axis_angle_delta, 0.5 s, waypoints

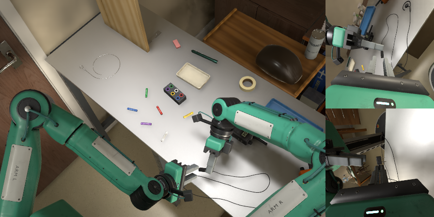R 393 -270 88, -64 25 -72, 64 -33 -69, 4. L 374 -218 114, 52 -56 -64, -67 19 -72, 22. Camera 19 -267 1149, 49 13 -86, 6 -99 -12

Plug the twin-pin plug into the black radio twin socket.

right position: 0.1 0.0 0.0; gripper: 0.0
left position: 1.2 -1.7 -2.8; rotation: -0.66 0.56 0.50 14.3
